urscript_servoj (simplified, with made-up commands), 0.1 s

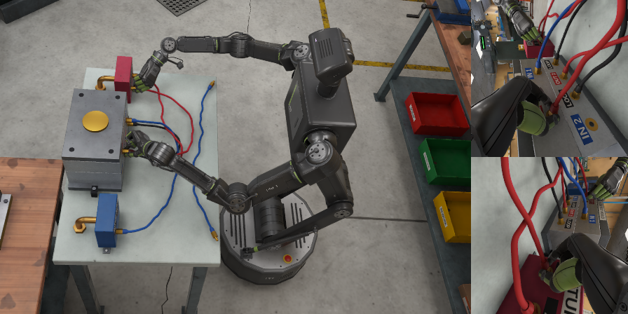R joints 54 39 -46 56 102 -51 -118, 680 -288 66, 73 1 -68, -2 100 0, 2, tips 20 35 123, 16 60 124, 7 45 62, -10 43 55, -22 42 51. L joints 52 13 -30 71 55 -60 -84, 684 67 130, 72 -1 -69, 2 100 0, 3, tips 18 -33 124, 16 -58 124, 7 -45 62, -10 -43 56, -22 -42 51. Torso joints 461. Base. Camera 550 1049 1620, -15 -54 -83, -99 5 14
right: servoj([0.9493, 0.6830, -0.7974, 0.9800, 1.7772, -0.8816, -2.0592])
right: rq_move(249)
right: set_thumb([0.020, 0.035, 0.123])
right: set_index([0.016, 0.060, 0.124])
right: set_middle([0.007, 0.045, 0.062])
right: set_ring([-0.010, 0.043, 0.055])
right: set_little([-0.022, 0.042, 0.051])
left: servoj([0.9066, 0.2222, -0.5191, 1.2308, 0.9614, -1.0429, -1.4745])
left: rq_move(246)
left: set_thumb([0.018, -0.033, 0.124])
left: set_index([0.016, -0.058, 0.124])
left: set_middle([0.007, -0.045, 0.062])
left: set_ring([-0.010, -0.043, 0.056])
left: set_little([-0.022, -0.042, 0.051])
set_torso([0.461])
set_base([0.000, 0.000, 0.0000])

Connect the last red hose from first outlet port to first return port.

right: servoj([0.9346, 0.6984, -0.7943, 1.0122, 1.7724, -0.8630, -2.0431])
right: rq_move(255)
right: set_thumb([0.020, 0.068, 0.106])
right: set_index([0.023, 0.027, 0.107])
right: set_little([-0.021, 0.042, 0.051])
left: servoj([0.8985, 0.2284, -0.5187, 1.2459, 0.9545, -1.0428, -1.4669])
left: rq_move(255)
left: set_thumb([0.020, -0.068, 0.106])
left: set_index([0.023, -0.026, 0.106])
left: set_little([-0.021, -0.042, 0.051])
